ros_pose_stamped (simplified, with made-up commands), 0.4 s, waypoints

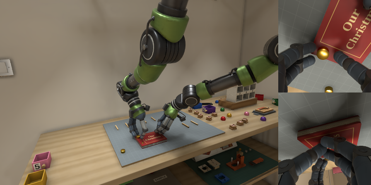R 476 141 42, 8 61 -79, -98 20 5, 0, tips 0 -5 144, 12 3 144, -12 4 146. L 490 241 41, 1 1 -100, -95 -32 -1, 27, tips 0 23 146, 12 -21 147, -12 -22 147. Base. Camera -150 474 415, 90 -35 -24, -38 -92 -7
right_pose: {position: {x: 0.4760, y: 0.1408, z: 0.0421}, orientation: {x: -0.592, y: 0.737, z: 0.225, w: 0.237}}
right_gripper: {position: 0.0000}
right_thumb: {thumb_x: 0.0000, thumb_y: -0.0053, thumb_z: 0.1440}
right_index: {index_x: 0.0115, index_y: 0.0029, index_z: 0.1442}
right_middle: {middle_x: -0.0115, middle_y: 0.0041, middle_z: 0.1461}
left_pose: {position: {x: 0.4903, y: 0.2409, z: 0.0413}, orientation: {x: -0.812, y: 0.584, z: 0.000, w: 0.004}}
left_gripper: {position: 0.0270}
left_thumb: {thumb_x: 0.0000, thumb_y: 0.0226, thumb_z: 0.1455}
left_index: {index_x: 0.0115, index_y: -0.0213, index_z: 0.1468}
left_middle: {middle_x: -0.0115, middle_y: -0.0216, middle_z: 0.1465}
base: {forward: 0.0000, left: 0.0000, turn_left: 0.000}

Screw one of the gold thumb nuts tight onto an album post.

right_pose: {position: {x: 0.4747, y: 0.1387, z: 0.0397}, orientation: {x: -0.592, y: 0.737, z: 0.224, w: 0.237}}
right_thumb: {thumb_x: 0.0000, thumb_y: -0.0043, thumb_z: 0.1437}
right_index: {index_x: 0.0115, index_y: 0.0046, index_z: 0.1454}
right_middle: {middle_x: -0.0115, middle_y: 0.0046, middle_z: 0.1454}
left_pose: {position: {x: 0.4921, y: 0.2392, z: 0.0415}, orientation: {x: -0.993, y: 0.121, z: 0.001, w: 0.002}}
left_thumb: {thumb_x: 0.0000, thumb_y: 0.0220, thumb_z: 0.1454}
left_index: {index_x: 0.0115, index_y: -0.0205, index_z: 0.1468}
left_middle: {middle_x: -0.0115, middle_y: -0.0224, middle_z: 0.1465}
base: {forward: 0.0001, left: -0.0001, turn_left: 0.000}
